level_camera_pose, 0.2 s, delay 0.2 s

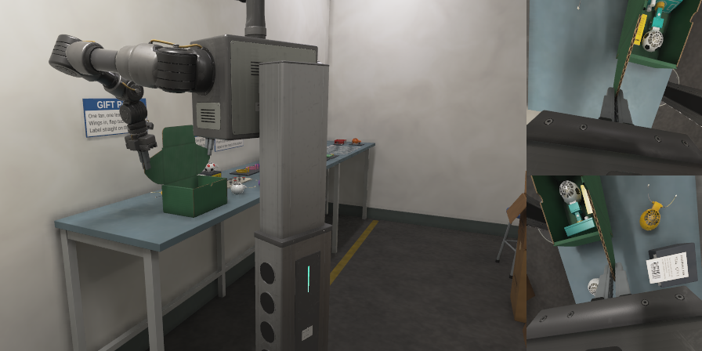R -259 250 1805, -13 96 -25, -88 0 47, 6. L -443 251 1453, 10 97 20, 88 0 -47, 3. Base. Camera 457, 0 20 98, 100 0 0
R435562701487596475412500547006 L389563613510597520588500453003 B500500500

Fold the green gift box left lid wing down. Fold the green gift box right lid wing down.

R437562700485596476415500553003 L391563613509597521591500460004
